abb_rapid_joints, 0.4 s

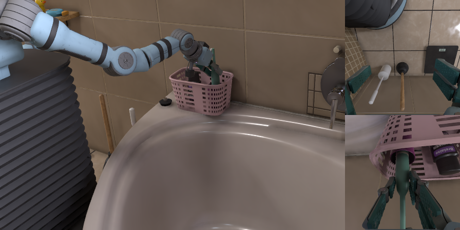R joints 45 22 50 24 -52 -11, 645 -400 160, 70 -6 -71, 9 100 0, 28. L joints 12 0 103 0 -115 0, 356 212 63, 0 0 -100, 0 100 0, 120. Torso joints 100. Camera -612 -1190 740, 70 56 -45, 58 -81 -10
T_ROB_R: MoveAbsJ [44.7,21.9,49.7,23.7,-52.0,-11.4], vmax, fine, tool0;
T_ROB_R: g_MoveTo 28.2;
T_ROB_L: MoveAbsJ [12.0,0.0,103.2,0.0,-115.2,0.0], vmax, fine, tool0;
T_ROB_L: g_MoveTo 120.0;
Set_torso [99.8];

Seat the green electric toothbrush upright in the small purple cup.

T_ROB_R: MoveAbsJ [45.0,20.9,42.6,24.6,-45.6,-14.2], vmax, fine, tool0;
T_ROB_R: g_MoveTo 0.0;
